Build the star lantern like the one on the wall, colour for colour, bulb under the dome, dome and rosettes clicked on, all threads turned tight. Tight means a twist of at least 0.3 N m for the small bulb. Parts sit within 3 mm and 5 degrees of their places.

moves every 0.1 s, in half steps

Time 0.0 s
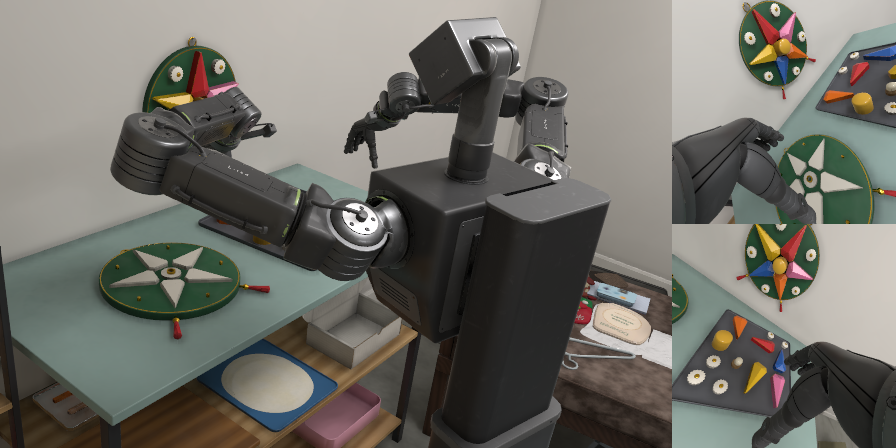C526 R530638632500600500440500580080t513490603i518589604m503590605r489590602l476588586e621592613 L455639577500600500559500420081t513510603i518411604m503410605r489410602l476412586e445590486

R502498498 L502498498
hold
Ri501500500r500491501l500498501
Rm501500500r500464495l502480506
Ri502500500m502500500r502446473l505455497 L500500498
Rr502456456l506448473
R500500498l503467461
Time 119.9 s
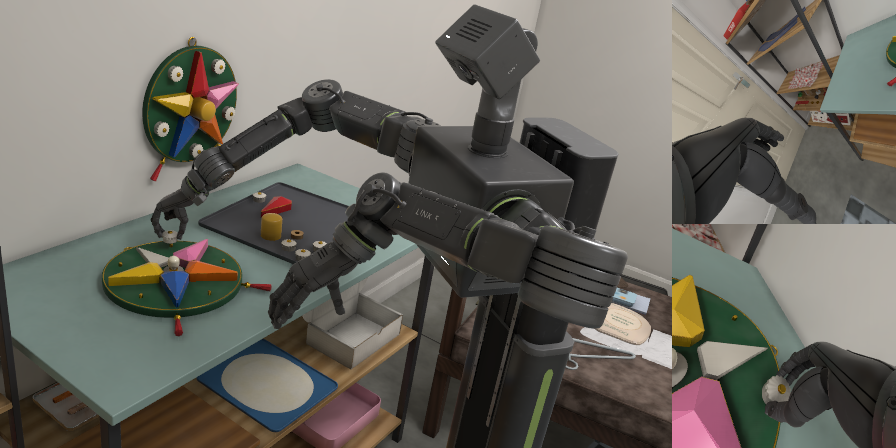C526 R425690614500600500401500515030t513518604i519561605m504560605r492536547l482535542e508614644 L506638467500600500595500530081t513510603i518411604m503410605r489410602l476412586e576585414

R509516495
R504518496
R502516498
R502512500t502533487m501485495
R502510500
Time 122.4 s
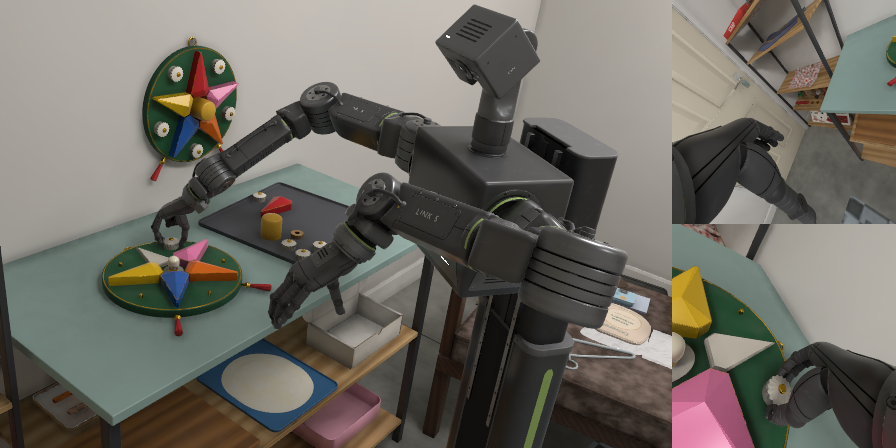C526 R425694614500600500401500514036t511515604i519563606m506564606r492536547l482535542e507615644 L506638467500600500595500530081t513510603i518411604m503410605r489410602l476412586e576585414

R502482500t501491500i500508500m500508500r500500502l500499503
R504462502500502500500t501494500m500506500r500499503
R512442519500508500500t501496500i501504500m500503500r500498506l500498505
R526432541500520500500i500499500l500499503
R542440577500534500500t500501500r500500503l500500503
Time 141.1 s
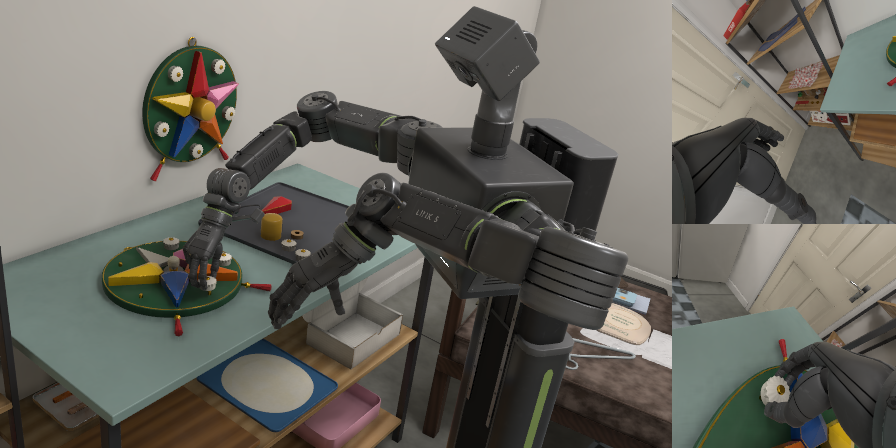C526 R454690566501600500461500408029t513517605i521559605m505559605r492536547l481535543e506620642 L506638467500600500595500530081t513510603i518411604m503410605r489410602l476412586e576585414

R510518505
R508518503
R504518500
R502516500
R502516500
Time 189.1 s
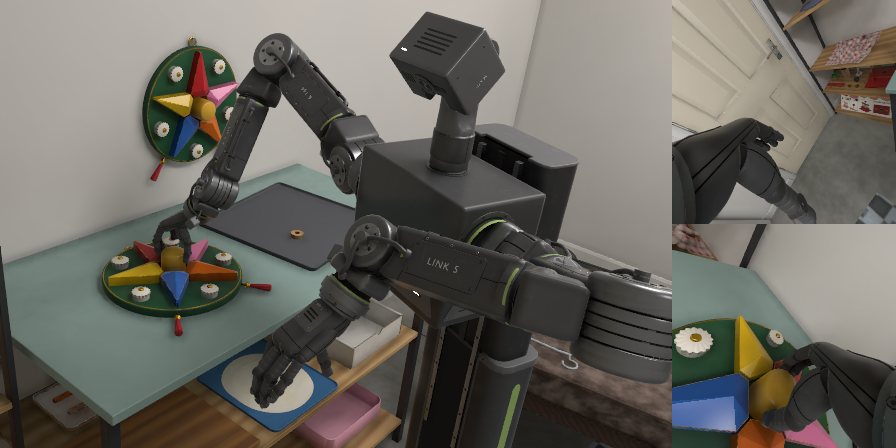C526 R432688585500600500408500539048t512507604i521569605m504568605r491535547l482535542e483584611 L503638428500600500586500551081t513510603i518411604m503410605r489410602l476412586e583585392

R502496500t500498500i500502500m500502500
R502480500t500495499i500505500m500505500r500500501l500499501
R504458502500496500500t500492499i500511500m500511500r500498503l501498502
R515426510500488500500t500495500i499507500m501508500r500499505l500499503
R530406519500474500500t500498500i499502500m501503500r500499503l501498504
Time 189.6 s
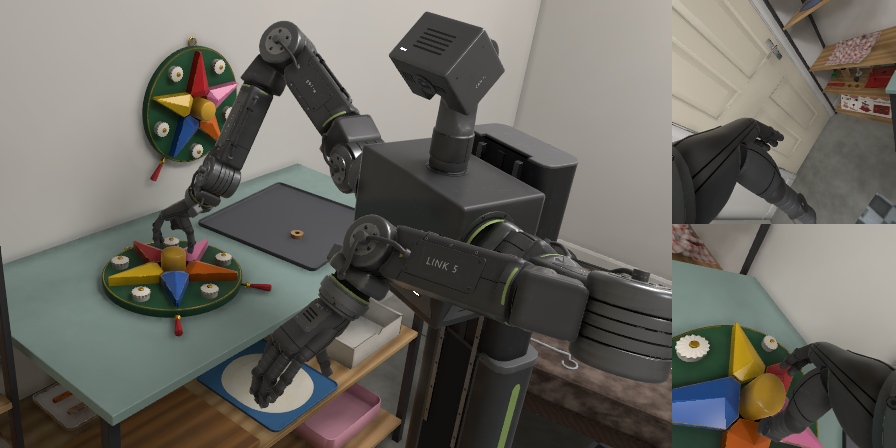C526 R433679586500600500406500535065t512500604i520578605m505578605r491534550l482534545e486577609 L503638428500600500586500551081t513510603i518411604m503410605r489410602l476412586e583585392

R558408540500446502500t500501501r500500502l500499505
R584424561500420502500r500501503
R605450575500404500500
R612472580500400498500t500501500r500500503
R614486580500398496500l501500501
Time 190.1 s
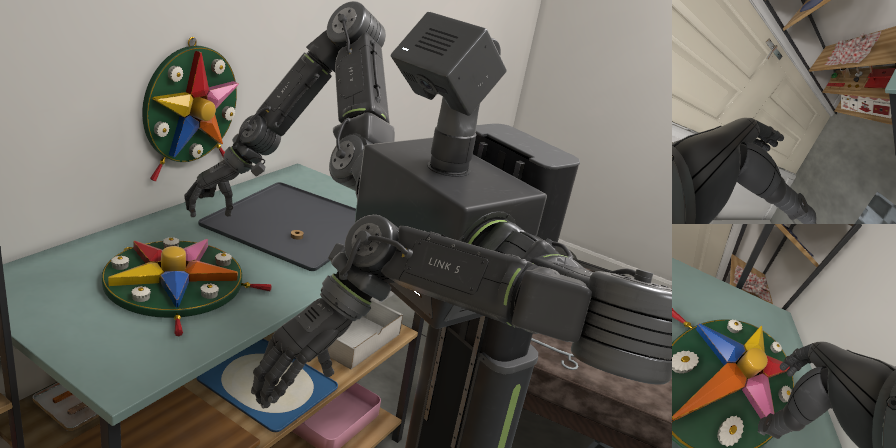C526 R452665600498600500404498473062t512502605i520576605m506577605r491534554l482533549e519565614 L503638428500600500586500551081t513510603i518411604m503410605r489410602l476412586e583585392

R614488580500396496500
R614488580502396498500
R612486580500396498500r500500501
R603488575500402498500
R591488568500412498500
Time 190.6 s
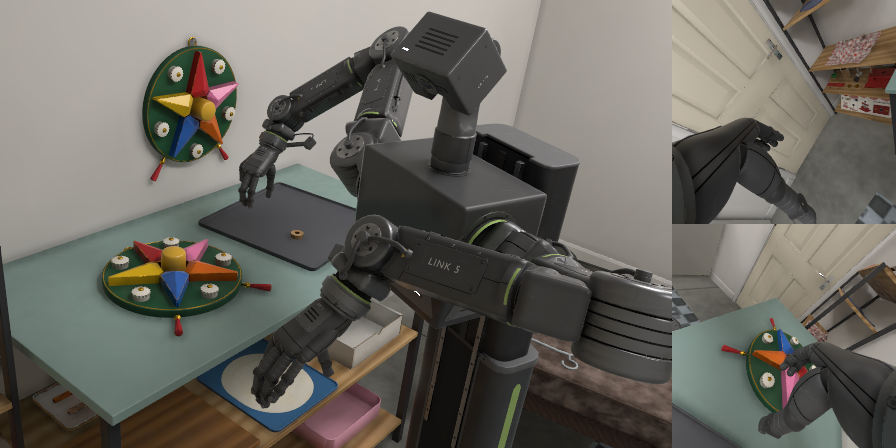C526 R476663617499600499450499413061t512502605i520576605m506577605r491534556l482533550e542576620 L503638428500600500586500551081t513510603i518411604m503410605r489410602l476412586e583585392

R571490554500430498500e511522509
R552492540502450498500e503514506
R530496523502472498500e500508504
hold
R504498502500496498500
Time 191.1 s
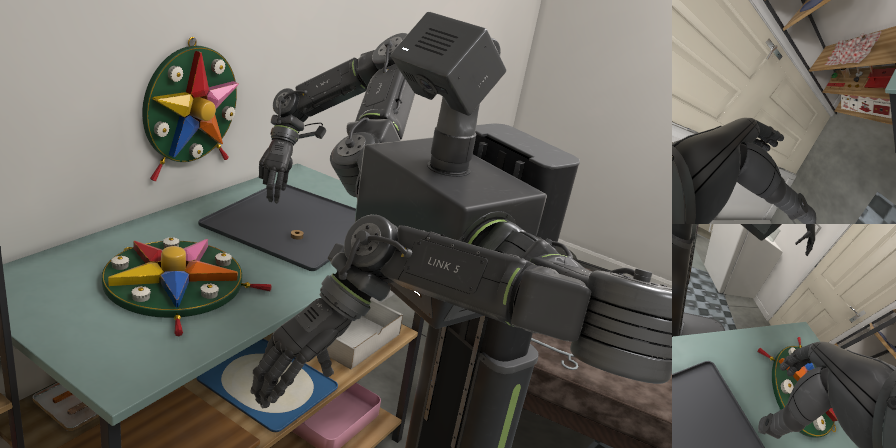C526 R485662624499600500477499403061t512502605i520576605m506577605r491534556l482533550e544580621 L503638428500600500586500551081t513510603i518411604m503410605r489410602l476412586e583585392

hold
hold
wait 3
R500500498
hold
R500502498
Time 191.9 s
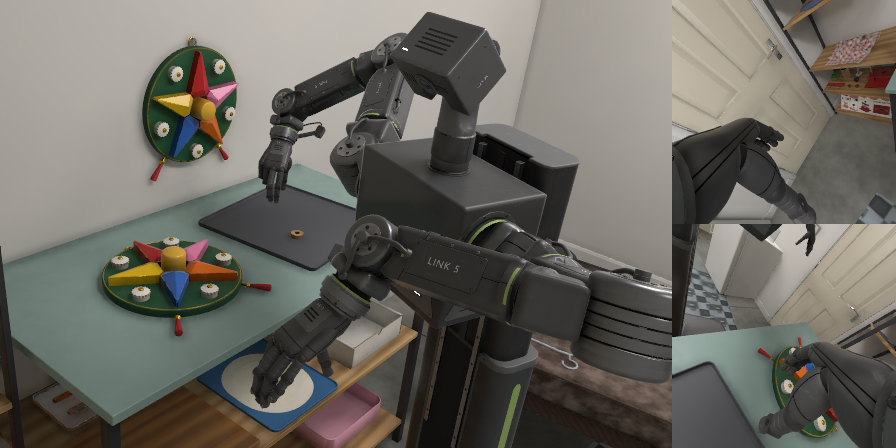C526 R485662624500600499477499403061t512502605i520576605m506577605r491534556l482533550e543579621 L503638428500600500586500551081t513510603i518411604m503410605r489410602l476412586e583585392

hold
hold
hold
hold
hold
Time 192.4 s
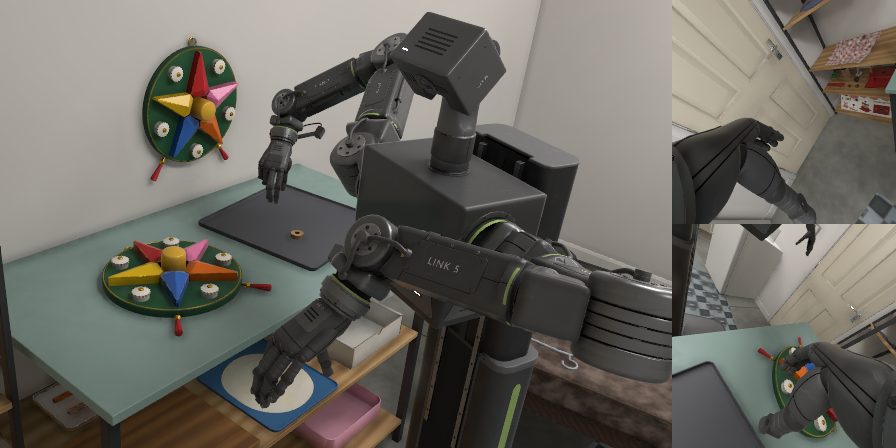C526 R485662624500600499477499403061t512502605i520576605m506577605r491534556l482533550e543580621 L503638428500600500586500551081t513510603i518411604m503410605r489410602l476412586e583585392

hold
hold
hold
hold
hold
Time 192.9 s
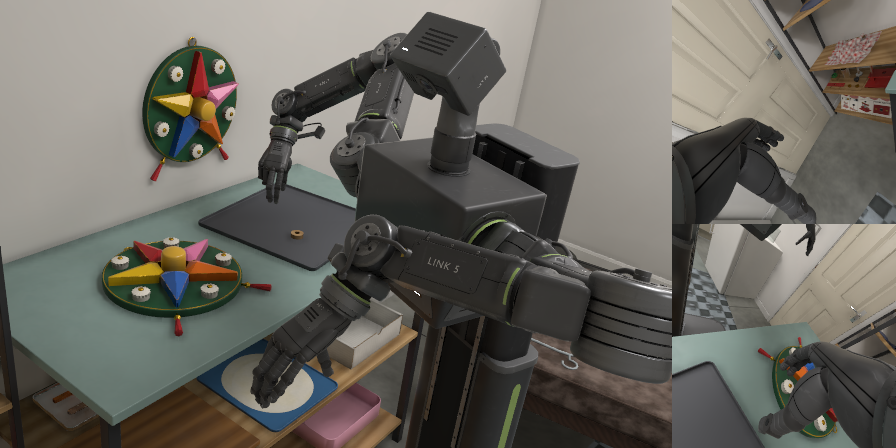C526 R485662624500600499477499403061t512502605i520576605m506577605r491534556l482533550e543580621 L503638428500600500586500551081t513510603i518411604m503410605r489410602l476412586e583585392

done
